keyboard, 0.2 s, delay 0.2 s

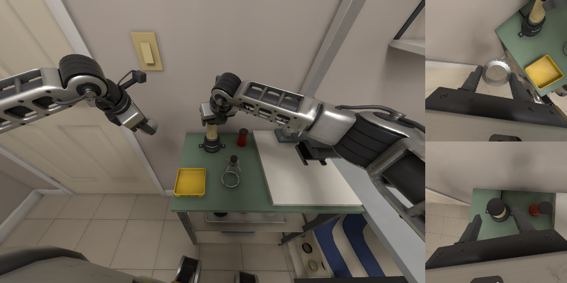R 3 335 441, -15 84 51, 96 0 29, 66. L -217 290 364, 10 88 46, 65 29 -70, 59. Base. Head 11 45. Camera 506, 0 71 70, 100 0 0

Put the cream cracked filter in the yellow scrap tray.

R> a3 f17 w10 L> x14
